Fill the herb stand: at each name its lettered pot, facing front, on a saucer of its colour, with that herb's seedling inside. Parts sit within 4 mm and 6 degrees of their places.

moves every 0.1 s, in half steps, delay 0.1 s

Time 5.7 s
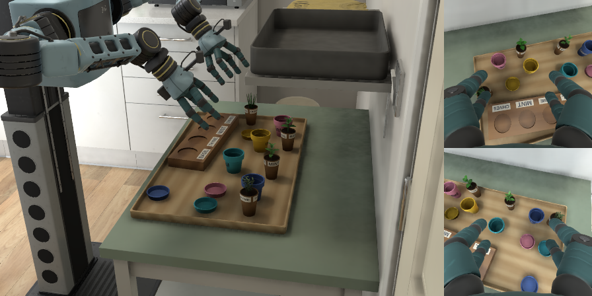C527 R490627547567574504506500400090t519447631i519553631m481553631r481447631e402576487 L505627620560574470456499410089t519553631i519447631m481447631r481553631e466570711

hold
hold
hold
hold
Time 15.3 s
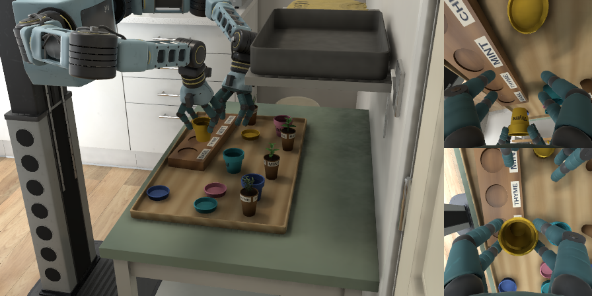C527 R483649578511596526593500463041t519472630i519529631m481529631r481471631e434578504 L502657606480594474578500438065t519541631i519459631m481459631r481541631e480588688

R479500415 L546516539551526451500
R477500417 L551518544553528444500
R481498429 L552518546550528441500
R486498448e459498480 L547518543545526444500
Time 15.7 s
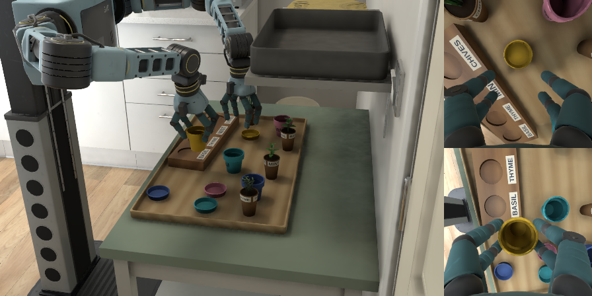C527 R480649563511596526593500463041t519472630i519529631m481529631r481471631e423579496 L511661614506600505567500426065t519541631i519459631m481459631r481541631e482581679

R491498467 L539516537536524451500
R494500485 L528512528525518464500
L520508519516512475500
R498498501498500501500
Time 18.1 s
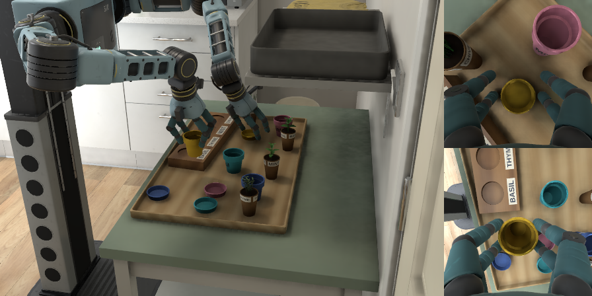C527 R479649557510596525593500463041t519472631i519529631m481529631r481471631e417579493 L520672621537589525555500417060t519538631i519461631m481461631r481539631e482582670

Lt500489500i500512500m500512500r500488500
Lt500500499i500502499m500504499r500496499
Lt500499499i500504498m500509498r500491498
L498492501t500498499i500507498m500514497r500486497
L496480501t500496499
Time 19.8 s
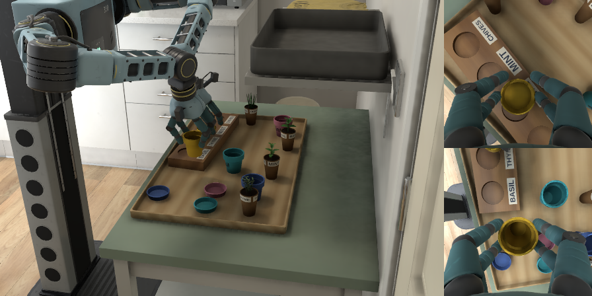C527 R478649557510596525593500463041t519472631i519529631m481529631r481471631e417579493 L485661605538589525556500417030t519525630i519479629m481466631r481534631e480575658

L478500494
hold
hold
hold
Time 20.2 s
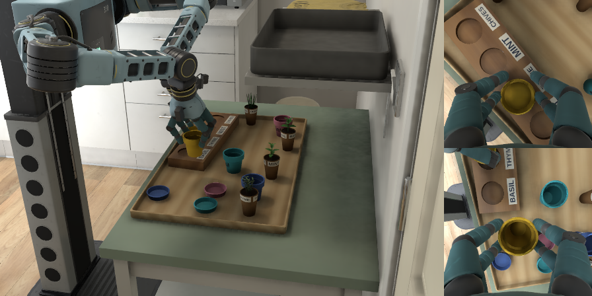C527 R478649557510596525593500463041t519472631i519529631m481529631r481471631e417579493 L480661603538589525555500417030t519525630i519479629m481466631r481534631e479576654

hold
hold
L501500502
L501500504
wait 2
Ri501488497m501487497r501513497
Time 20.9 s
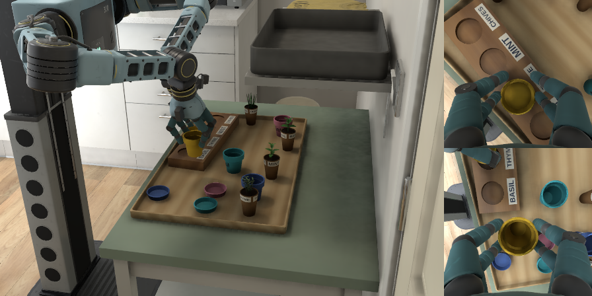C527 R479649557510596525593500463041t519472631i519529631m481529631r481471631e417579493 L480661603538589525555500417030t519525630i519479629m481466631r481534631e480576654

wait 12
Ri501488497m501487497r501513497
Ri501488497m501487497r501513497
Ri501488497m501487497r501513497
Ri501488497m501487497r501513497
Ri501488497m501487497r501513497
Ri501488497m501487497r501513497
Ri501488497m501487497r501513497
Ri501488497m501487497r501513497
Ri501488497m501487497r501513497
Ri501488497m501487497r501513497
Ri501488497m501487497r501513497
Ri501488497m501487497r501513497
Ri501488497m501487497r501513497
Ri501488497m501487497r501513497
Ri501488497m501487497r501513497
Ri501488497m501487497r501513497
Ri501488497m501487497r501513497
Ri502488497m502487497r502513497
Ri502488497m502487497r502513497
Ri502488498m502487497r502513497
Ri502488498m502487497r502513497
Ri502488497m502487497r502513497
Ri502488497m502487497r502513497
Ri502488497m502487497r502513497
Ri502488497m502487497r502513497
Ri502488497m502487497r502513497
Ri502488497m502487497r502513497
Ri502488497m502487497r502513497
Ri502488497m502487497r502513497
Ri502488497m502487497r502513497
Ri502488497m502487497r502513497
Ri502488497m502487497r502513497
Ri502488497m502487497r502513497
Ri502488497m502487497r502513497
Ri502488497m502487497r502513497
Ri502488497m502487497r502513497
Ri502488497m502487497r502513497
Ri502488497m502487497r502513497
Ri502488497m502487497r502513497
Ri502488497m502487497r502513497 L499504502
Ri502488497m502487497r502513497 L498514501
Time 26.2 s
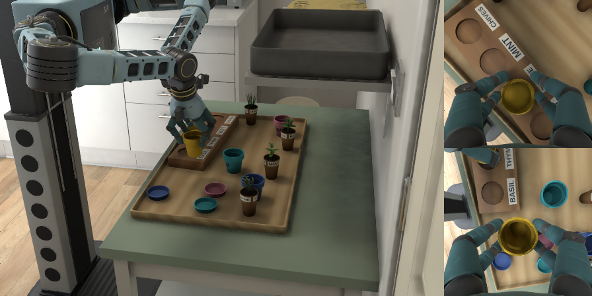C527 R478649557510596525593500463041t519472631i519528631m481529631r481471631e417579493 L480661603538589525555500417030t519525630i519479629m481466631r481534631e480576654

Ri502488497m502487497r502513497 L498522501
Ri502488497m502487497r502513497 L499522502
Ri502488497m502487497r502513497 L497516503
Ri502488497m502487497r502513497 L497508503
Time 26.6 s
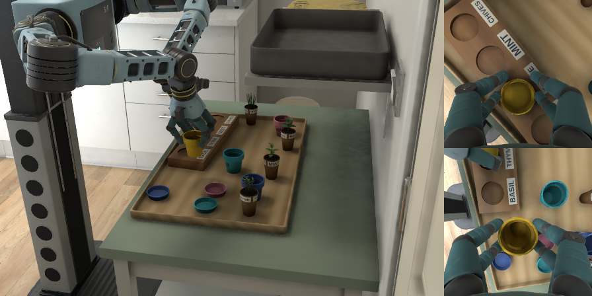C527 R479649557510596525593500463041t519472631i519528631m481529631r481471631e417579493 L481665603538589525555500417030t519525630i519479629m481466631r481534631e479578653

Ri502488497m502487497r502513497
Ri502488497m502487497r502513497
Ri502488497m502487497r502513497
Ri502488497m502487497r502513497
Ri502488497m502487497r502513497
Ri502488497m502487497r502513497
Ri502488497m502487497r502513497
Ri502488497m502487497r502513497
Ri502488497m502487497r502513497
Ri502488497m502487497r502513497
Ri502488497m502487497r502513497
Ri502488497m502487497r502513497
Ri502488497m502487497r502513497
Ri502488497m502487497r502513497
Ri502488497m502487497r502513497
Ri502488497m502487497r502513497
Ri502488497m502487497r502513497
Ri502488497m502487497r502513497
Ri502488497m502487497r502513497
Ri502488497m502487497r502513497 L499500502t500501500i500499500m500512498r500488498
Ri502488497m502487497r502513497 L499502502t500506501i500492501m500505499r500494499
Ri502488497m502487497r502513497 Lt500512502i500484502m500497500r500502500
Ri502488497m502487497r502513497 L499502502t500514501i500482501m500494500r500505500
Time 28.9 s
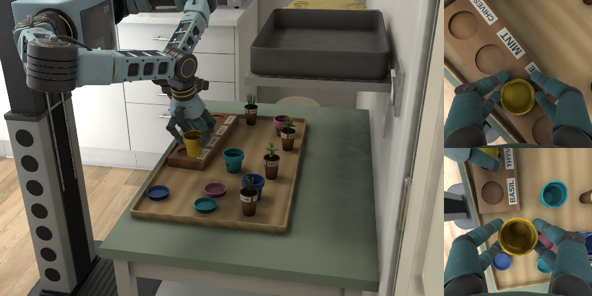C527 R478649557510596525593500463041t519472631i519528631m481529631r481471631e417579493 L480666603538589525555500417032t519526630i519478629m481466631r481535631e479579653

Ri502488497m502487497r502513497 L499496502i500487501m500494500r500506500
Ri502488497m502487497r502513497 L499486502
R496498507500502500500i502488497m502487497r502513497 L509474502500502500500m500498500r500502500
R492500517500508500500i502488497m502487497r502513497 L525462501500506500500
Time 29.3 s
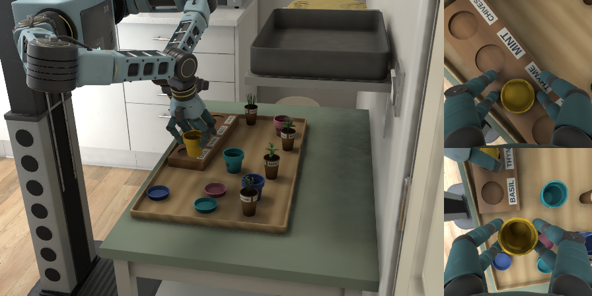C527 R479649557510596525593500463041t519472631i519528631m481529631r481471631e417579493 L480665603538589525555500417062t519540631i519461631m481460631r481540631e480579653

R486502531500518500500i502488497m502487497r502513497 L552456500499520502500
R476504548500534500500i502488497m502487497r502513497 L581458501499540504500
R468504567500552500500i502488497m502487497r502513497 L604466501497558505500
R461506585500568500500i502488497m502487497r502513497e549490526 L618472501498570507500
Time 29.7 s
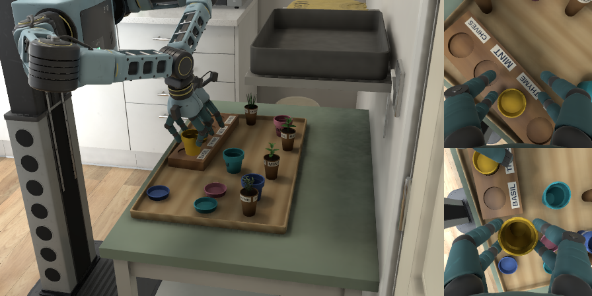C527 R476649561513596524589500454041t519472631i519528631m481529631r481471631e419579494 L489658603539590520546500411063t519540631i519461631m481460631r481540631e480574659

R461508600500578500500i502488497m502487497r502513497 L625476501498574507500
R470508610502584499500i502488497m502487497r502513497 L627478501498576507500
R489510613502588499500i502488497m502487497r502513497 L620480500497572505500
R513510610502588499500i502488497m502487497r502513497 L606482500499564504500
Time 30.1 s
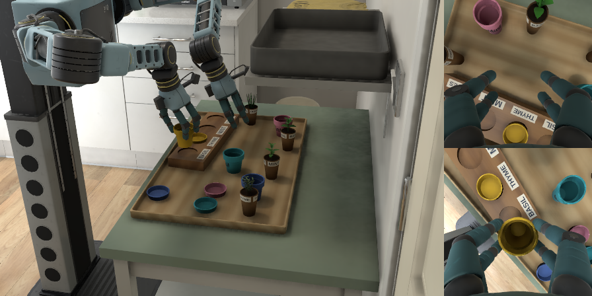C527 R470651577522596516560499420041t519472631i519528631m481529631r481471631e430578501 L510654603539592502504501400064t519540631i519460631m481460631r481540631e481572671

R530510602502582499500i502488497m502487497r502513497 L583486502499550502500
R536508588501572498500i502488497m502487497r502513497 L558488501498532501500
R533506568501558498500i502488497m502487497r502513497 L533492499498518501500
R525504545501540498500i502488497m502487497r502513497 L515496500
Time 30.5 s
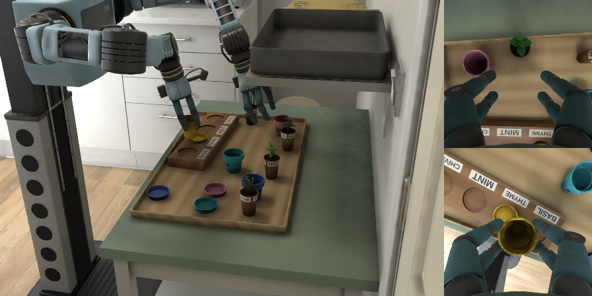C527 R474653595527596503514499401041t519472631i519528631m481529631r481471631e449581520 L527651603535593489471500404064t519540631i519460631m481460631r481540631e481574676

R514502527502524499500i502488497m502487497r502513497
R508500512i502488497m502487497r502513497
Ri502488497m502487497r502513497 L498498499
Ri502488497m502487497r502513497
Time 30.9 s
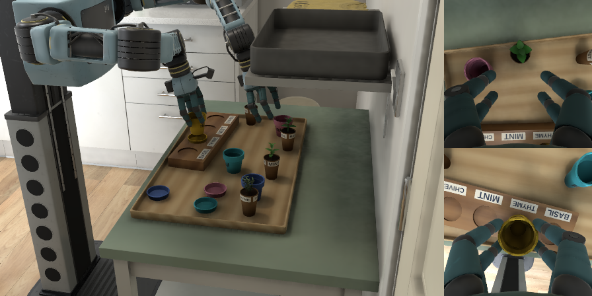C527 R477654602527596498495500400041t519472631i519528631m481529631r481471631e453583529 L529651603534593488468499405064t519540631i519460631m481460631r481540631e481574677

Ri502488497m502487497r502513497
Ri502488497m502487497r502513497
Ri502488497m502487497r502513497
R498498499i502488497m502487497r502513497
R497500497i502488497m502487497r502513497 L496500499
Ri502488497m502487497r502513497
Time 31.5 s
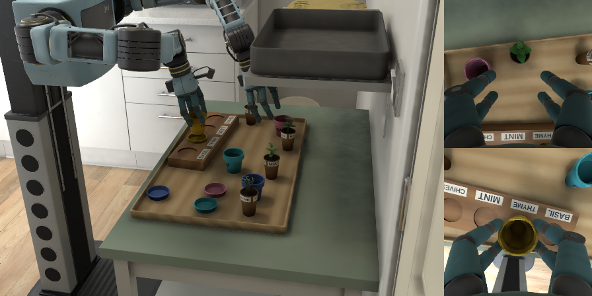C527 R478654602527596499495500400041t519472631i519528631m481529631r481471631e453583529 L529651603534593488468499405064t519540631i519460631m481460631r481540631e481574677

Ri502488497m502487497r502513497
Ri502488497m502487497r502513497 L498498499
Ri502488497m502487497r502513497
Ri502488497m502487497r502513497
Ri502488497m502487497r502513497
R498508499499500498500i502488497m502487497r502513497
R496518499499500496500i502488497m502487497r502513497
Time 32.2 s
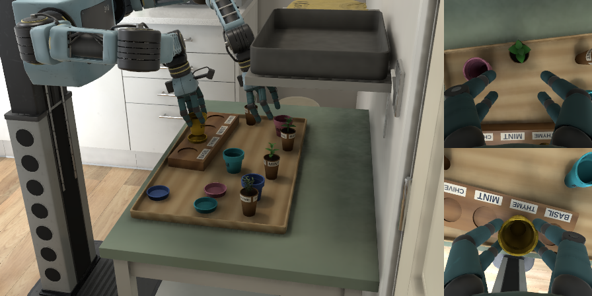C527 R478654602527596499495500400041t519472631i519528631m481529631r481471631e453583529 L528651603534593488468499405064t519540631i519460631m481460631r481540631e481574676

R494526500i502488497m502487497r502513497
R496528499i502488497m502487497r502513497e504506505
R498524501i502488497m502487497r502513497e502504508
R498520501i502488497m502487497r502513497e503504503
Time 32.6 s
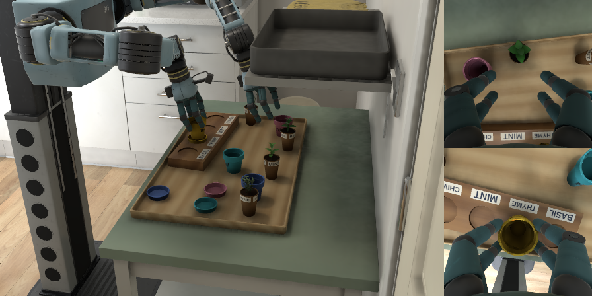C527 R477658601529596498495500400041t519472631i519528631m481529631r481471631e453584529 L528651603534593488468499405064t519540631i519460631m481460631r481540631e481574676

R498512501i502488497m502487497r502513497e501508502 Le499494496
Ri502488497m502487497r502513497
Ri502488497m502487497r502513497
Ri502488497m502488497r502513497
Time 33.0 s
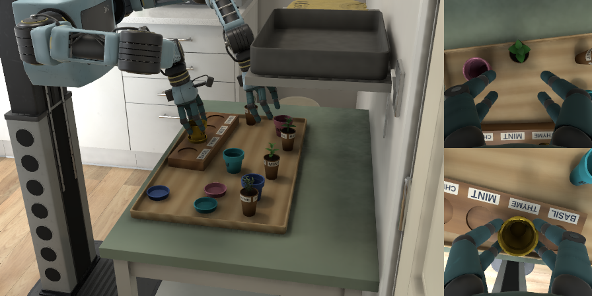C527 R477660601529596498495500400041t519472631i519529631m481529630r481471631e453585530 L528651603534593488468499405064t519540631i519460631m481460631r481540631e481574676

Ri502488497m502488497r502513497
Rt499505499i502490498m502490498r502510498 Lt500499500i500501500m500501500r500499500
Rt500502500i501496500m501496500r501504500 Lt500495500i500507500m500507500r500493500
Rt500499500i500501500m500501500r500499500 Lt500499500i500501500m500501500r500499500
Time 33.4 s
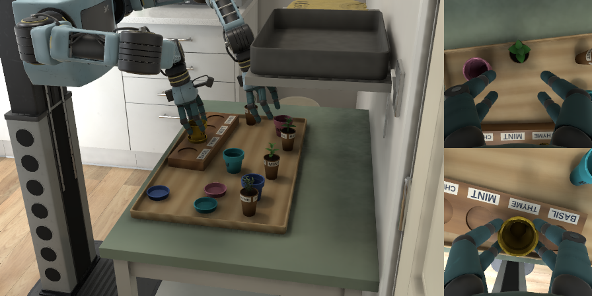C527 R477660601529596498495500400041t519472631i519529630m481529630r481471631e453585530 L528651603534593488468499405063t519540631i519461631m481460631r481540631e481573676

Rt500497500i500503500m500503500r500497500 Li500499500
Rt500495500i500505500m500505500r500495500
Rt500489500i500512500m500511500r500489500
Ri500509500r500491500
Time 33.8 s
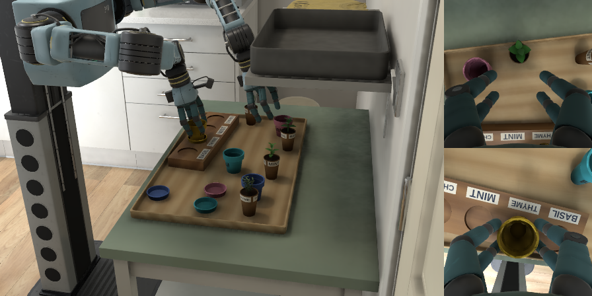C527 R477661601529596498495500400048t519468631i519532631m481532630r481468631e453585530 L529651603534593488468499405061t519539631i519461631m481461631r481538631e481573676

hold
hold
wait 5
R498498501
R498492501
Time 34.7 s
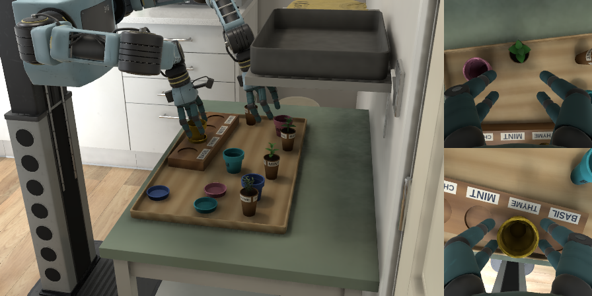C527 R477661601529596498495500400064t519459631i519540631m481540630r481460631e453585530 L528651603534593488468499405062t519539631i519461631m481461631r481539631e481573676

R498480501
R498460499500496500500
R498444494500492500500
R500438477500484500500
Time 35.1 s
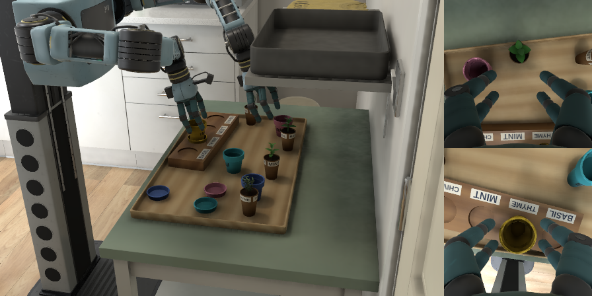C527 R477656601529596499496500400064t519459631i519540631m481540630r481460631e453584529 L529651603534593488468499405062t519539631i519461631m481461631r481539631e481573676

R504444455500478500500
R507464428500468500500 L492500492502504499500
R509484404500460500500 L485500483502510499500
R511506389500454500500 L472502464502526501500
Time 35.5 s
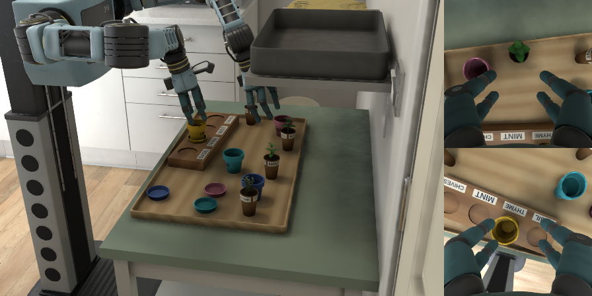C527 R479648593529596503511500401064t519459631i519540631m481540630r481460631e448578520 L528651602534593488467500406062t519539631i519461631m481461631r481539631e481573676

R511520381500452500500 L458504445501540504500
R511528379500450500500 L444506424504558505500
R511532379498450501500 L434508410504570505500
R513532380498450499500e413512445 L428506402504578505500
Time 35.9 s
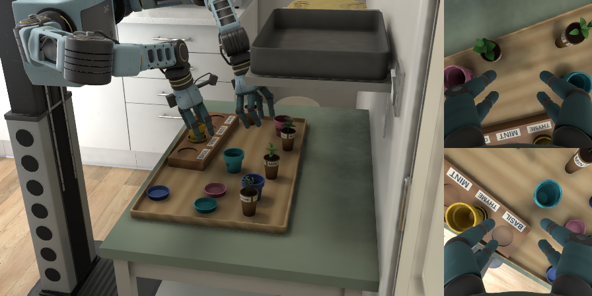C527 R481651572527596512540501408064t519459631i519540631m481540630r481460631e432580502 L521652591528594481443500418062t519539631i519461631m481461631r481539631e481575672

R513532380498450499500e425508460 L425508400505578505500
R513530380499448498500 L432506409505572505500
R513530380498448501500 L441506421505562503500
R512530383498450501500 L458504443503544503500
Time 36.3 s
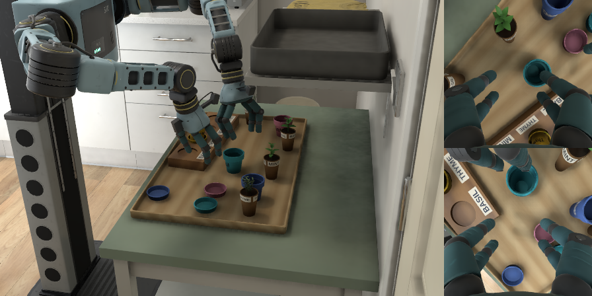C527 R484657550522596520566500425064t519459631i519540631m481540630r481460631e418582493 L508654573514596475412500452062t519539631i519461631m481461631r481539631e481579660

R513528389498452501500 L472502464501528502500
R513524401499456498500 L483500484
R511520418499464498500 L493500496
R507516440498474499500
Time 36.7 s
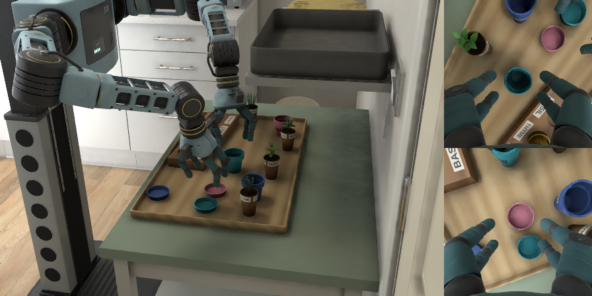C527 R487662531515595526585500447064t519459631i519540631m481540630r481460631e411585490 L504654566509596474405500467062t519539631i519461631m481461631r481539631e480582653

R504510460498484499500
R501504481
hold
R498498501
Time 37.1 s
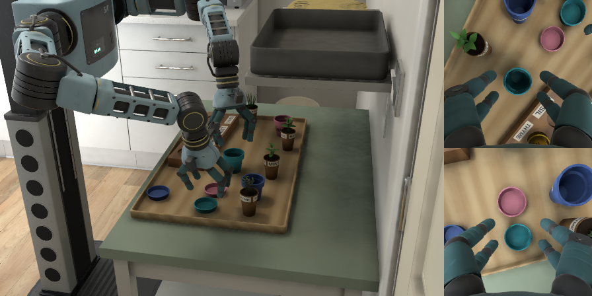C527 R488664524513595526590500455064t519459631i519540631m481540630r481460631e411586490 L504654566509596474405500467062t519539631i519461631m481461631r481539631e480582653

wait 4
R499498504 L499498504
R500498506
hold
hold
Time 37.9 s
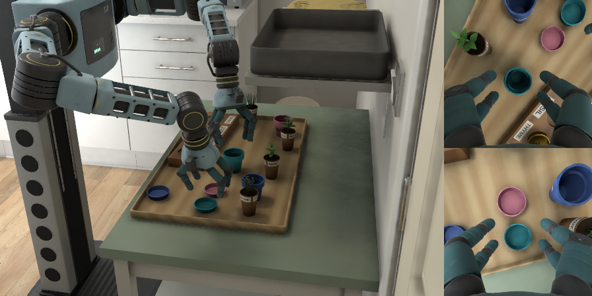C527 R488664524514596526589500455064t519459631i519540631m481540630r481460631e411586490 L504654566509596474405500467062t519539631i519461631m481461631r481539631e480582653

hold
R496512501 L499516502
R496524501 L499534502
R498536501 L499548502
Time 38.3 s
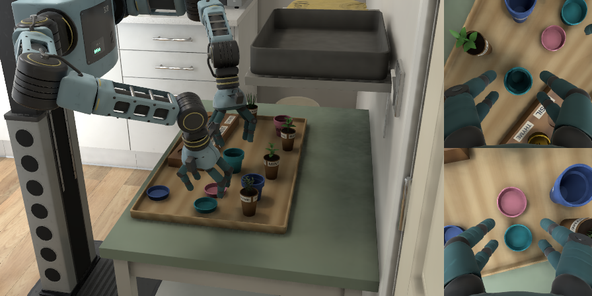C527 R488665524514596526589500455064t519459631i519540631m481540630r481460631e411586490 L504656567509596474405500467062t519539631i519461631m481461631r481539631e480583653

R498536501 L499550502
R499530502 L499542502
R499522502 L499530502
L499516502
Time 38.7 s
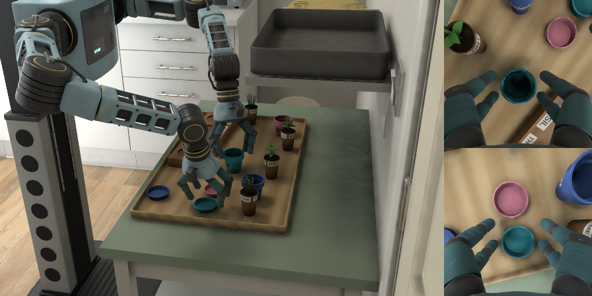C527 R488672524513596526589500455064t519459631i519540631m481540630r481460631e413588491 L504664566508596474405499467062t519539631i519461631m481461631r481539631e479587652

hold
hold
hold
R499500502t500506500i500494500m500493500r500506500 L499500502t500494500i500506500m500506500r500494500
R499502502t500513500i500488500m500487500r500512500 L499502502t500488500i500512500m500512500r500488500
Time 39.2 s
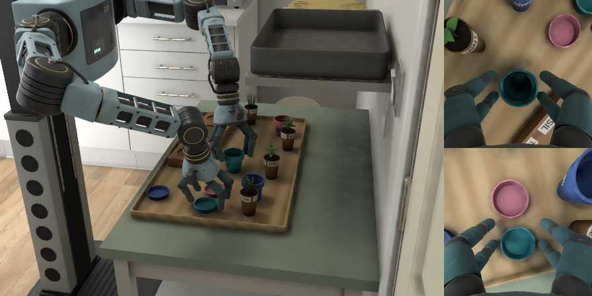C527 R488673524514596526589500455064t519459631i519540631m481540630r481460631e413589491 L504666567509596474405500467062t519539631i519461631m481461631r481539631e479589651

Ri500488500r500512500 Lt500488500m500512500r500488500
Rm500492500 Lt500489500i500512500m500512500r500488500
Rt500499500i500498500m500495500r500505500 Lt500498500i500504499m500504499r500496499
Rt500500499i500495499m500490499r500510499 Lt500496499i500509498m500509498r500491498
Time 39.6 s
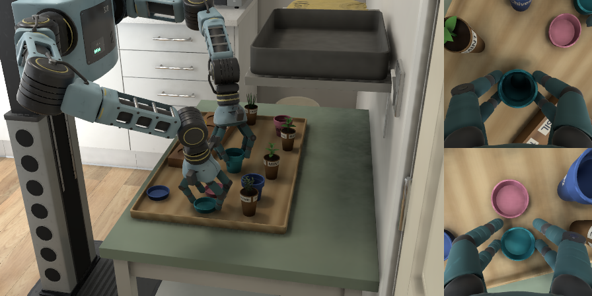C527 R488673524514596526589499455041t519472631i519529631m481535631r481466631e413589491 L504666567509596474405500467041t519528631i519470632m481470632r481530632e479589651

Rt500503499i500492498m500486498r500514498 Lt500493497i500513496m500514496r500486496
Lt500492498
R497490503e504492501 L497490503i500511497m500513497
R496478507i500498500 L497480505t500493499r500487497
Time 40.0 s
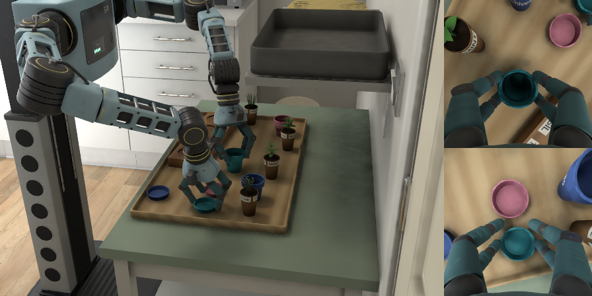C527 R488673524513596526589500455032t519474630i519522629m481534631r481466631e413589491 L504666567509596474405500467040t519528630i519472631m481471631r481529631e479589651

R494464522 L495464518
R488460547 L491456536500498500500
R482462579 L486452564500492500500
R475470606 L480454588500486500500
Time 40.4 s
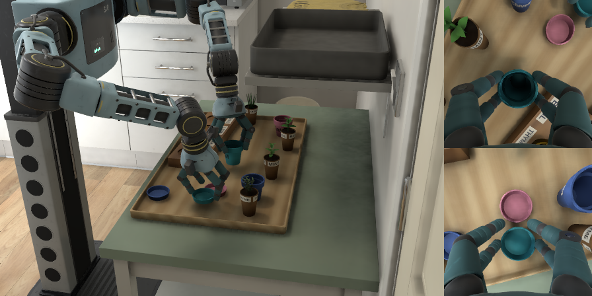C527 R487667528514596526589499455031t519474630i519521629m481534631r481466631e412586491 L503660570509596474406500467040t519528631i519472631m481471631r481529631e480585655

R471478624 L477460606500480500500
R471486630e542492516 L475466615500478500500e503452601
R470490633e553490521 L474470619502478501500
R470490633 L472472619502478501500
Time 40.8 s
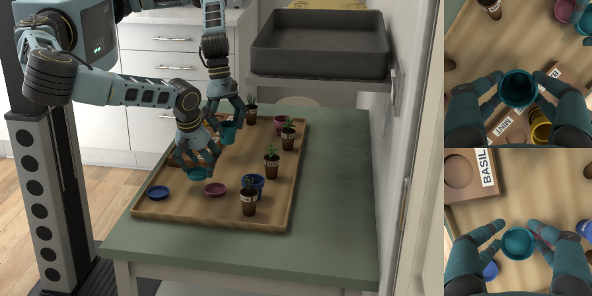C527 R482664550514596525589499455031t519474630i519521629m481534631r481466631e416585492 L499654588513596474410500456040t519528631i519472631m481471631r481529631e482577672

R467490631 L472472619502478501500
R469490629 L472474619501476502500
R471490616 L474478617501478502500
R477492599 L476484610501478502500
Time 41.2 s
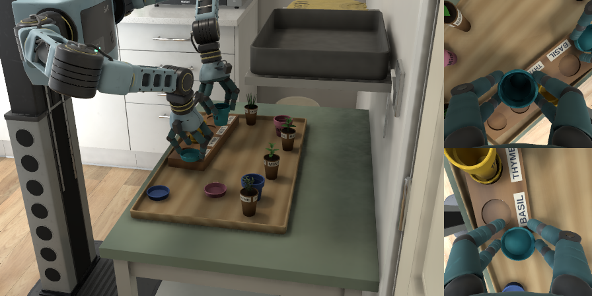C527 R476662573514596525589499455031t519474630i519521629m481534631r481466631e427584498 L494649609516596476417500444040t519528631i519472631m481471631r481529631e478571691

R482494571 L478498593502482501500
R488496547 L482508571502486501500
R492498523 L487518543502490501500
L493520521e494504510
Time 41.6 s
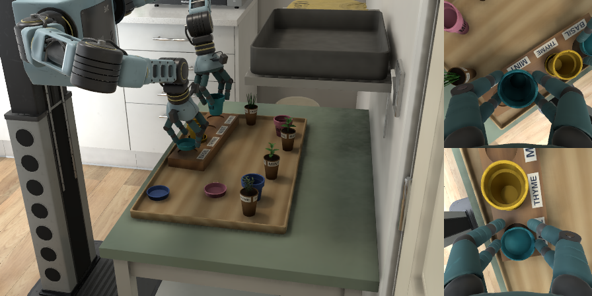C527 R473662585514596526589499455031t519474630i519521629m481534631r481466631e435585504 L490648624518596478423500436040t519528631i519472631m481471631r481529631e471571707

L498516507
hold
hold
hold
